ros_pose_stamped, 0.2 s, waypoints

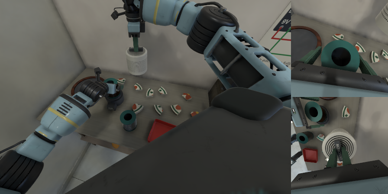R 651 -267 1071, 0 0 -100, 87 -50 0, 15. L 658 -98 880, 62 -47 -63, -61 -79 -1, 109. Base. Head -30 51. Camera 158 -38 1350, 54 -31 -78, -50 -87 0
right_pose: {position: {x: 0.6509, y: -0.2666, z: 1.0707}, orientation: {x: 0.866, y: 0.501, z: -0.001, w: 0.000}}
right_gripper: {position: 0.0154}
left_pose: {position: {x: 0.6580, y: -0.0977, z: 0.8802}, orientation: {x: 0.854, y: -0.295, z: 0.408, w: 0.135}}
left_gripper: {position: 0.1094}
base: {forward: 0.0000, left: 0.0000, turn_left: 0.000}
head: {pan: -0.521, tilt: 0.894}

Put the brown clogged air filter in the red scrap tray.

right_pose: {position: {x: 0.6508, y: -0.2667, z: 1.0712}, orientation: {x: 0.866, y: 0.501, z: -0.001, w: 0.000}}
right_gripper: {position: 0.0004}
left_pose: {position: {x: 0.6579, y: -0.0978, z: 0.8808}, orientation: {x: 0.853, y: -0.295, z: 0.408, w: 0.135}}
left_gripper: {position: 0.0729}
head: {pan: -0.520, tilt: 0.894}
